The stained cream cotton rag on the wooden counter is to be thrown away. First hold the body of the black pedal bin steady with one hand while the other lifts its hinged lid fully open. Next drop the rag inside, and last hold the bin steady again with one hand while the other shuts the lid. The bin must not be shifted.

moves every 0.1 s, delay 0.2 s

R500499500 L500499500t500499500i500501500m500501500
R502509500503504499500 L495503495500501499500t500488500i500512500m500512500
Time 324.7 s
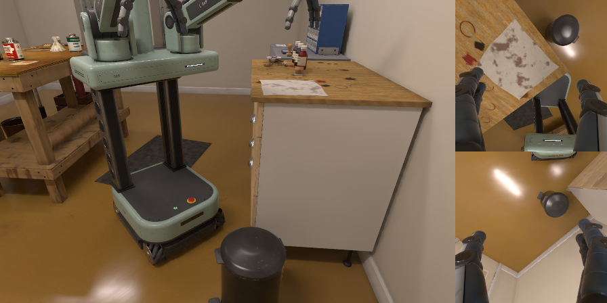C528 R452508421500600499576501565126t500425646i512574647m488574647e440458441 L558510506500600500424500435126t500575645i512426647m488426647e540459520

R506525499507510497500 L488508488501502498500i500512500m500512500
R509539498511516495500 L480515479502504496500t500489500i500511500m500511500
R511547498514519494500 L475519473503505495500t500493499i500510499m500510499
R511548498515520494500 L472522469503506494500t500494500i500504500m500504500
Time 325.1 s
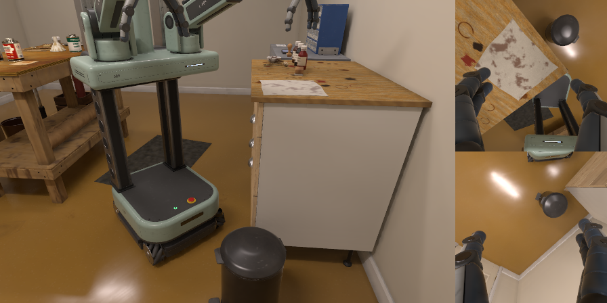C528 R454514421503600504581495559126t500425646i512574647m488574647e440463438 L555512503502600501423502437108t500563646i512438647m488438647e536461517

R511548499516521494500 L470522468503506494500t500495500i500504500m500504500
R511547499516521495500 L469523467502506494500t500500501i500504501m500504501
R511547499516520495500 L469523467502506494500t500488502i500515501m500515501
R511546500516520495500 L469523467502506494500t500498500i500501500m500501500
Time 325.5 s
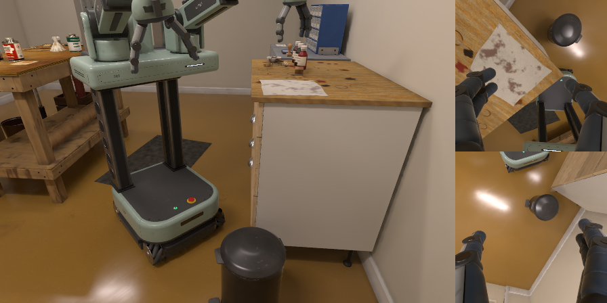C528 R458530421512597519591482537126t500425646i512574647m488574647e439477430 L546519493508600504419509442097t500558646i512444647m488444647e525468508

R510545500516520494500 L470523468503506494500t500489500i500508500m500508500
R510544500516520495500 L469523468503506495500t500504498i500494499m500494499
R509544500516520495500 L469523468503506494500
R509544500517520495500 L469524467503506494500t500506499
